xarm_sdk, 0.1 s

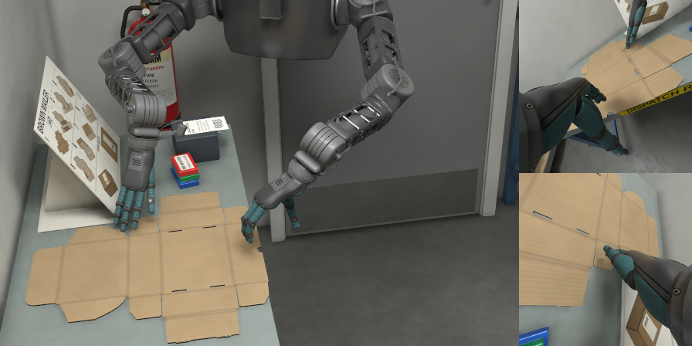R 652 -157 846, -35 -16 -92, 94 -3 -35, 30, tips 56 104 74, 27 144 97, 3 155 101, -18 145 97. L 732 181 868, 4 -5 -100, -59 81 -7, 94, tips 15 9 124, 21 -98 127, 4 -102 126, -13 -103 121. Base. Camera 2157 675 1897, -81 -29 -51, -31 95 -5
right.set_servo_cartesian([651.6, -157.2, 845.5, -159.3, 9.0, 91.8])
right.set_gripper_position(269)
right.move_thumb(56.1, 103.7, 74.5)
right.move_index(26.9, 143.7, 97.0)
right.move_middle(3.2, 154.6, 100.8)
right.move_ring(-17.5, 144.8, 97.4)
left.set_servo_cartesian([732.0, 180.9, 867.7, -176.2, -0.1, -143.8])
left.set_gripper_position(831)
left.move_thumb(15.3, 8.8, 124.1)
left.move_index(20.8, -97.7, 126.6)
left.move_middle(4.0, -102.4, 125.5)
left.move_ring(-12.5, -103.2, 121.5)
base.move(0.0, 0.0, 0.0)

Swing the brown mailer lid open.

right.set_servo_cartesian([650.4, -157.1, 847.6, -158.7, 9.0, 91.9])
right.set_gripper_position(263)
right.move_thumb(55.8, 103.3, 75.2)
right.move_index(27.0, 143.2, 97.3)
right.move_middle(3.9, 153.4, 102.3)
right.move_ring(-17.6, 144.9, 97.3)
left.set_servo_cartesian([731.9, 181.0, 867.4, -176.2, -0.1, -143.8])
left.move_thumb(15.3, 8.9, 124.4)
left.move_index(21.0, -102.0, 125.2)
left.move_middle(3.9, -102.8, 125.7)
left.move_ring(-12.6, -103.4, 121.2)
base.move(-0.1, 0.1, 0.0)
